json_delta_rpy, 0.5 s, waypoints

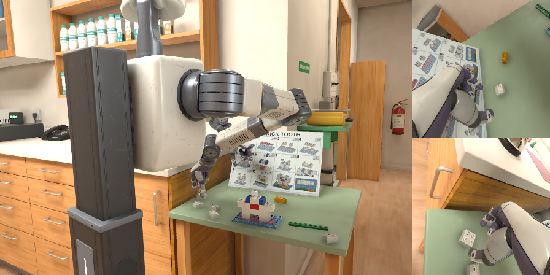R 377 153 68, 0 -1 -100, 40 92 -1, 32, tips 15 14 124, 15 80 125, 7 43 74, -10 40 66, -21 39 59. L 620 111 141, 0 0 -100, -51 86 0, 28, tips 16 -17 124, 15 -76 125, 6 -43 74, -10 -40 66, -21 -40 59. Base. Camera -473 -663 447, 74 66 -14, 67 -74 -3

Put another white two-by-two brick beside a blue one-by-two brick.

{"right": {"position": {"x": -0.1, "y": 3.9, "z": -28.6}, "rotation": {"roll": 0.4, "pitch": -0.1, "yaw": 1.0}, "thumb": {"thumb_x": 0.1, "thumb_y": -0.5, "thumb_z": 0.2}, "index": {"index_x": 0.0, "index_y": -0.2, "index_z": 0.0}, "middle": {"middle_x": 0.0, "middle_y": 0.0, "middle_z": 0.1}, "ring": {"ring_x": 0.0, "ring_y": 0.0, "ring_z": -0.1}, "little": {"little_x": 0.3, "little_y": 0.1, "little_z": -0.8}}, "left": {"position": {"x": 0.0, "y": -0.6, "z": 0.2}, "thumb": {"thumb_x": 0.0, "thumb_y": -0.2, "thumb_z": 0.0}, "index": {"index_x": -0.1, "index_y": -0.6, "index_z": 0.0}, "middle": {"middle_x": -0.1, "middle_y": 0.0, "middle_z": 0.1}, "ring": {"ring_x": -0.1, "ring_y": -0.1, "ring_z": -0.5}, "little": {"little_x": -0.5, "little_y": 0.1, "little_z": -0.6}}, "base": {"forward": -0.1, "left": 0.0, "turn_left": 0.0}}
